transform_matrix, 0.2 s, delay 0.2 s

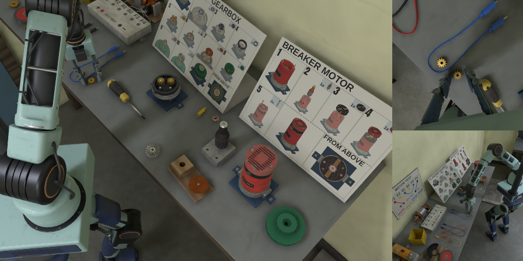R 44 529 29, 1 0 -100, 97 24 1, 42. Base. Camera 346 -371 1005, 5 55 -84, 100 -9 0
matrix: -0.244 0.970 0.007 0.044 0.970 0.244 0.002 0.529 0.000 0.008 -1.000 0.029; gripper: 0.042
base: 0.000 0.000 0.000

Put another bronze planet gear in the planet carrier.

matrix: -0.245 0.969 0.008 0.044 0.969 0.245 0.003 0.529 0.001 0.008 -1.000 0.027; gripper: 0.002
